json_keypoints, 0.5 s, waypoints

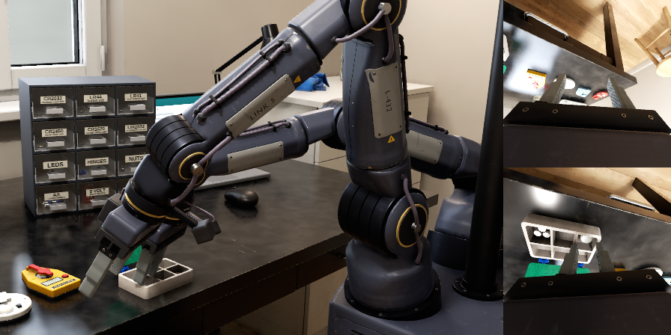R 421 384 40, 32 11 -94, -34 94 0, 29. L 285 572 135, 45 23 -87, -45 89 0, 70. Camera -430 1077 516, 64 -73 -25, -74 -67 4
{"right": {"points": [382.5, 370.8, 152.9, 429.3, 361.3, 40.2, 412.7, 407.1, 40.0]}, "left": {"points": [231.1, 545.1, 239.0, 264.2, 612.2, 135.0, 304.9, 532.3, 135.1]}}

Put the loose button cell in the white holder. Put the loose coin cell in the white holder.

{"right": {"points": [367.2, 339.0, 214.3, 420.0, 313.6, 101.5, 391.3, 392.4, 101.6]}, "left": {"points": [231.2, 545.2, 238.9, 264.3, 612.3, 134.9, 305.0, 532.4, 135.0]}}
